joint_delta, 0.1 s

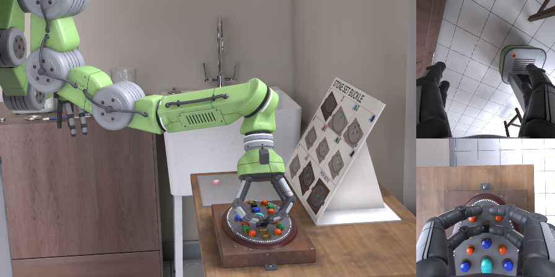R joints 47 -7 57 50 122 109 -59, 331 -616 63, -18 -38 -91, -91 42 0, 7, tips 18 -12 130, 18 12 130, -18 12 131, -18 -13 131. L joints 49 -35 60 88 61 -150 102, 277 426 87, 0 0 -100, 0 -100 0, 126, tips 18 74 147, 18 -74 147, -18 -74 147, -18 74 147. Torso joints 779. Base. Camera -367 -1688 541, 46 86 -23, 87 -48 -4

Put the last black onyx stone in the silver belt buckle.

R501505487498507487509501t500499499i500500500m500494498r500506497
